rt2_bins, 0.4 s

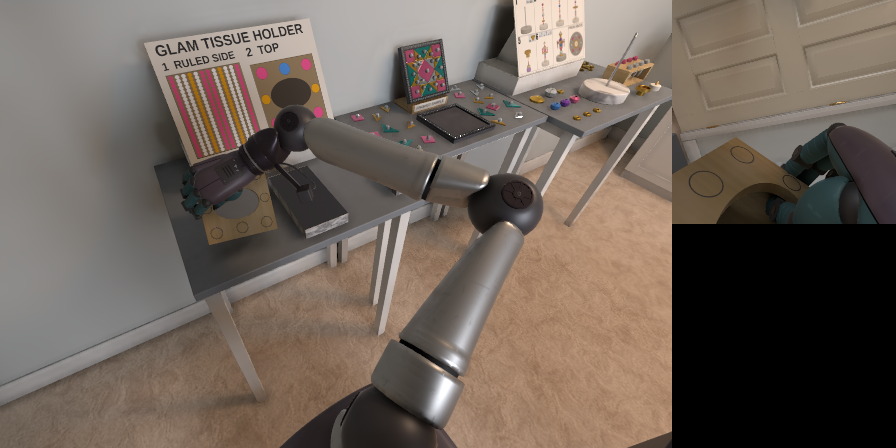R 533 70 153, 51 37 -78, -31 92 23, 0, tips 17 42 123, 20 59 125, 4 55 125, -13 51 121, -28 53 108. Base. Camera 10 109 578, 59 -38 -71, -54 -84 0

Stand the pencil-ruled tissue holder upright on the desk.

0 138 127 136 134 185 129 255 128 128 128 128 128 128 128 128 128 128 128 128 128 128 128 128 128 128
